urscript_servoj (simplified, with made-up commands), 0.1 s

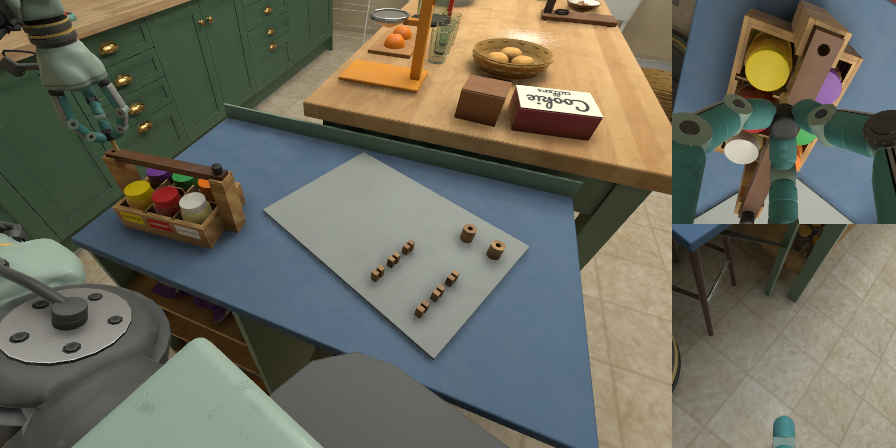R joints 131 26 100 126 24 129 54, 289 -435 199, 64 52 -57, 54 -83 -15, 142, tips 0 -82 147, 71 41 147, -71 41 147. L joints 63 98 -41 74 -150 146 -10, 256 706 204, 0 -1 -100, 34 94 -1, 12, tips 0 14 145, 12 -7 145, -11 -7 145. Torso joints 285. Base. Head 38 46. Camera 87 51 521, 55 42 -72, 61 -79 0
right: servoj([2.2923, 0.4539, 1.7384, 2.1912, 0.4248, 2.2550, 0.9467])
right: rq_move(0)
right: set_thumb([0.000, -0.082, 0.147])
right: set_index([0.071, 0.041, 0.147])
right: set_middle([-0.071, 0.041, 0.147])
left: servoj([1.0909, 1.7018, -0.7230, 1.2946, -2.6207, 2.5405, -0.1820])
left: rq_move(234)
left: set_thumb([0.000, 0.014, 0.145])
left: set_index([0.012, -0.007, 0.145])
left: set_middle([-0.011, -0.007, 0.145])
set_torso([0.285])
set_base([0.000, 0.000, 0.0000])
set_head([0.6590, 0.8030])

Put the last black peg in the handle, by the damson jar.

left: servoj([0.9237, 1.6176, -0.4871, 1.0812, -2.8104, 2.5891, -0.3853])
left: rq_move(191)
left: set_thumb([0.000, -0.017, 0.121])
left: set_index([-0.026, 0.016, 0.107])
left: set_middle([0.025, 0.015, 0.108])
set_base([0.000, 0.000, 0.0001])
